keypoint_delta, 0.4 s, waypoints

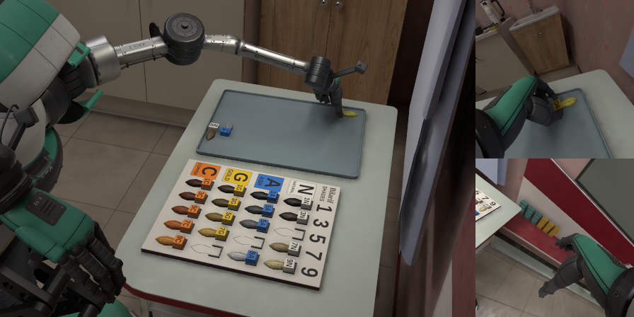R -196 622 549, 0 100 0, 97 0 -26, 96, tips 15 -12 123, 21 106 124, 4 106 125, -13 107 122, -28 104 102. L 296 928 1404, 34 94 2, -7 5 -100, 11, tips 16 -29 124, 15 -67 125, 6 -43 74, -10 -40 66, -21 -39 59. Base. Camera 950, 1 62 79, 100 -2 0

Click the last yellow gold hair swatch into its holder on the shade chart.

R500500500499500500499499500 L500497500501500512499501489t500488497i501512497m500500498r500500498l500500498 B500500500
